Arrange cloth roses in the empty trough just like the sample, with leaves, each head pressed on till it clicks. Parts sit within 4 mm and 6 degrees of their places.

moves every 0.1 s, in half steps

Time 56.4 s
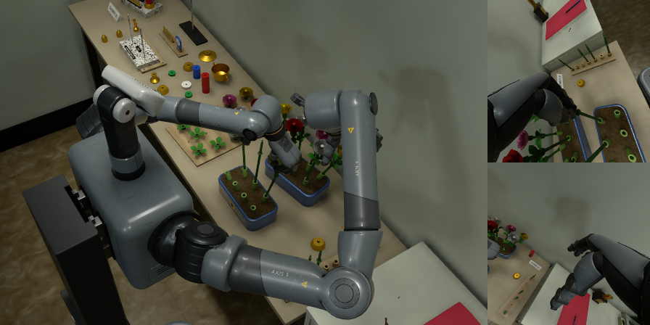C549 R561741472500600500583500556096t517487622i529606624m506607625r482607621e549735380 L529825528488597523420477556000t515466624i523456623m506446625r486457557e432786554

Lt501501500i500496502m500498500
Lt501504500i501493502m500495500
Lt501509500i502483502m500488500r500501505
Lt501507500i502480501m500487499
Lt501504500i502481501r500501505
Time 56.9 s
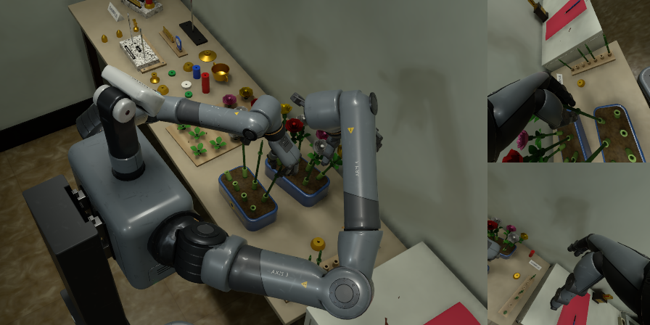C549 R561741472500600500583500556096t517487622i529606624m506607625r482607621e549735380 L529825528488597523420477556019t516473624i525441625m506435624r487458560e432786554

Lt501499500i501492500m500498500r500501505
Li500499500r500501505
Lm500502501
hold
L500498500m500501500
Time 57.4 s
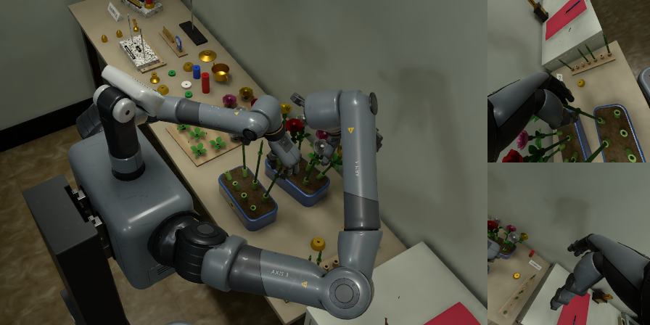C549 R561741471500600500583500556096t517487622i529606624m506607625r482607621e549735380 L529825528488597523420477556022t517472624i525434625m506433625r487460566e432786554

L502484498
L505466493
L507456491
L509458489
L515468472496506498500
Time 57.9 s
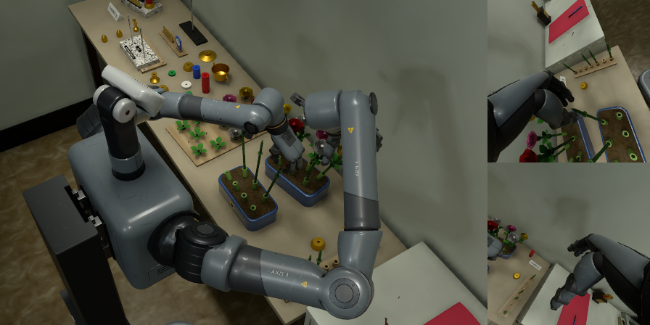C549 R561741471500600500583500556096t517487622i529606624m506607625r482607621e549735380 L531816526489597523421477556022t517472624i525434625m506434625r487460566e435784555

L522480449492514497500
L532490426490522497500
L540494409488528497500
L546508404486530498500
L548526406485528496500
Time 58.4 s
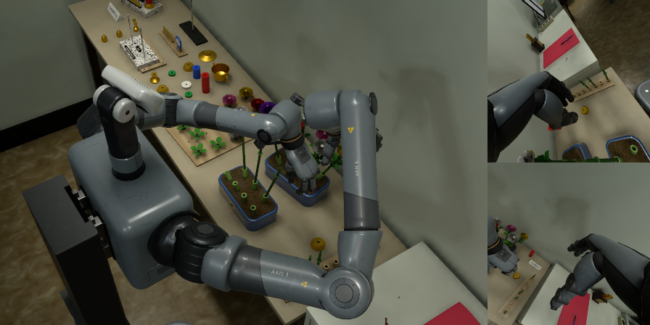C549 R561741471500600500583500556096t517487622i529606624m506607625r482607621e549735380 L541815504495599514436486575022t517472624i525434625m506434625r487460566e447785549

L550536412485528496500
L553540416485530496500
L553548418483530496500
L551554420485528494500
L543568433489518495500
